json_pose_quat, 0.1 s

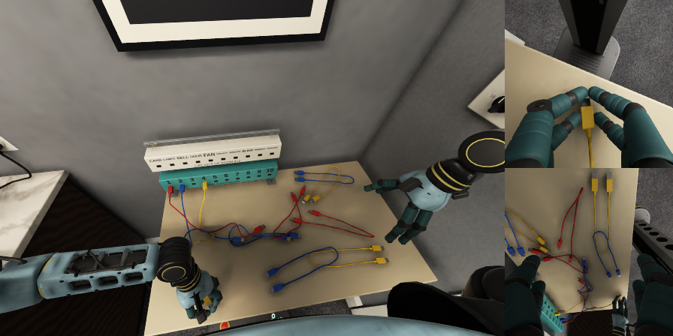R 282 -371 1021, 5 26 -97, -98 19 0, 112, tips 18 -66 131, 19 66 131, -19 66 131, -19 -66 131. L 188 102 809, -32 -13 -94, -36 93 0, 0, tips 19 6 131, 19 -9 131, -19 -16 131, -19 13 131. Base. Camera 127 -14 1448, 63 -11 -77, -17 -99 0
{"right": {"position": [0.282, -0.371, 1.021], "rotation": [0.101, -0.633, 0.763, 0.085], "gripper": 0.112, "thumb": [0.018, -0.066, 0.131], "index": [0.019, 0.066, 0.131], "middle": [-0.019, 0.066, 0.131], "ring": [-0.019, -0.066, 0.131]}, "left": {"position": [0.188, 0.102, 0.809], "rotation": [0.173, 0.182, -0.967, 0.033], "gripper": 0.000, "thumb": [0.019, 0.006, 0.131], "index": [0.019, -0.009, 0.131], "middle": [-0.019, -0.016, 0.131], "ring": [-0.019, 0.013, 0.131]}, "base": [0.000, 0.000, 0.000]}

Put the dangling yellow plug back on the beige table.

{"right": {"middle": [-0.019, 0.066, 0.132]}, "left": {"position": [0.187, 0.102, 0.808], "rotation": [0.173, 0.182, -0.967, 0.034], "gripper": 0.026, "thumb": [0.019, 0.022, 0.131], "index": [0.019, -0.023, 0.131], "middle": [-0.019, -0.021, 0.131], "ring": [-0.019, 0.021, 0.131]}}
